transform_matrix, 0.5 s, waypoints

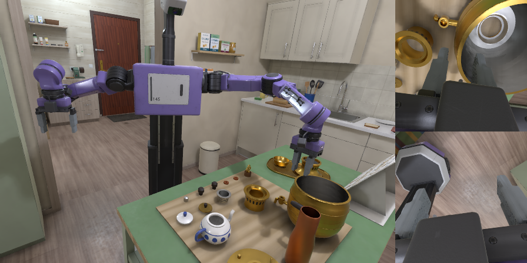R 320 -430 284, 0 0 -100, 0 -100 0, 94. L 573 462 211, 0 0 -100, 89 45 0, 35. Base. Camera 1160 -67 578, -92 20 -34, 19 98 6
right matrix: 1.000 0.000 0.000 0.320 0.000 -1.000 0.000 -0.430 0.000 0.000 -1.000 0.284; gripper: 0.094
left matrix: -0.453 0.891 0.002 0.573 0.891 0.453 0.004 0.462 0.003 0.003 -1.000 0.211; gripper: 0.035
base: 0.000 0.000 0.000

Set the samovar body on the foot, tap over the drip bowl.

right matrix: 1.000 0.000 0.000 0.320 0.000 -1.000 0.000 -0.430 0.000 0.000 -1.000 0.285
left matrix: -0.453 0.892 0.003 0.571 0.892 0.453 0.004 0.462 0.002 0.004 -1.000 0.134
